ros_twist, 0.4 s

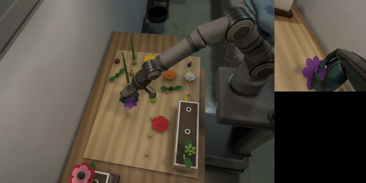R 579 178 109, 0 0 -100, 95 31 0, 7, tips 15 25 91, 15 51 92, 6 37 53. Base. Camera 411 587 878, 16 -51 -85, -98 -18 -7

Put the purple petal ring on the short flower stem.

twist: {linear: {x: -0.157, y: 0.127, z: 0.139}, angular: {x: -0.02, y: 0.01, z: 0.37}}
gripper: {position: 0.000}
thumb: {thumb_x: 0.000, thumb_y: 0.000, thumb_z: 0.000}
index: {index_x: 0.000, index_y: 0.000, index_z: 0.000}
middle: {middle_x: 0.000, middle_y: 0.000, middle_z: 0.000}
cmd_vel: {linear: {x: 0.000, y: 0.000}, angular: {z: 0.000}}
